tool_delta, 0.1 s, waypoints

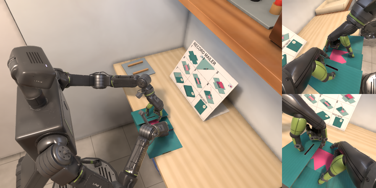R 85 1043 652, -14 93 35, 91 -2 41, 80, tips 16 -19 120, 18 108 123, 6 43 74, -10 40 66, -22 39 60. L 62 1014 720, -19 96 -21, -90 -9 42, 32, tips 15 -15 124, 16 -80 125, 6 -44 69, -10 -40 61, -21 -39 56. Base. Camera 1062, -1 75 66, 100 1 0

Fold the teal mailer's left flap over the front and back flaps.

R499500503501500501499t499500500i499499500m500500500r500500499l500500500 L499500502502500500501t500501500i499500500m500500497r500500498l500499498 B501500500
